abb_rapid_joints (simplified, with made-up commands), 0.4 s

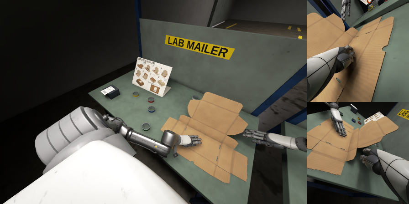R joints 54 46 -54 72 99 -65 -57, 703 -251 954, -1 -4 -100, 15 99 -4, 39, tips 30 105 101, 29 154 105, 5 166 110, -19 156 105. L joints 13 37 -64 111 -7 -47 50, 471 82 821, 13 -8 -99, -83 53 -15, 36, tips 32 -108 96, 29 -155 104, 4 -167 109, -19 -157 105. Torso joints 867. Base. Camera 113 55 1567, 51 48 -72, 69 -73 0
T_ROB_R: MoveAbsJ [54.1,46.4,-53.9,72.3,99.1,-64.6,-57.5], v10, fine, tool0;
T_ROB_R: g_MoveTo 39.1;
T_ROB_R: Set_thumb [30.5,104.8,101.0];
T_ROB_R: Set_index [29.1,154.4,105.5];
T_ROB_R: Set_middle [4.7,165.8,109.7];
T_ROB_R: Set_ring [-18.9,156.0,105.1];
T_ROB_L: MoveAbsJ [12.7,37.4,-64.2,111.1,-7.1,-46.8,50.1], v10, fine, tool0;
T_ROB_L: g_MoveTo 36.2;
T_ROB_L: Set_thumb [31.5,-108.3,95.7];
T_ROB_L: Set_index [28.8,-154.6,104.1];
T_ROB_L: Set_middle [4.2,-166.6,109.3];
T_ROB_L: Set_ring [-18.9,-156.7,105.4];
Set_torso [866.5];
Set_base [0.0,0.0,0.0];

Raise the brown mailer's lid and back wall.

T_ROB_R: MoveAbsJ [46.9,59.2,-56.0,94.1,89.1,-55.7,-33.6], v300, fine, tool0;
T_ROB_R: g_MoveTo 39.0;
T_ROB_R: Set_thumb [30.7,104.9,101.2];
T_ROB_R: Set_index [28.5,155.2,104.6];
T_ROB_R: Set_middle [5.3,165.8,109.7];
T_ROB_L: MoveAbsJ [16.8,39.9,-64.9,118.7,-0.9,-57.1,50.5], v100, fine, tool0;
T_ROB_L: g_MoveTo 34.2;
T_ROB_L: Set_thumb [30.0,-104.2,101.4];
T_ROB_L: Set_index [28.7,-154.6,104.1];
T_ROB_L: Set_middle [6.3,-155.7,120.1];
T_ROB_L: Set_ring [-19.0,-156.1,106.2];
Set_torso [865.4];
Set_base [0.0,0.1,0.0];
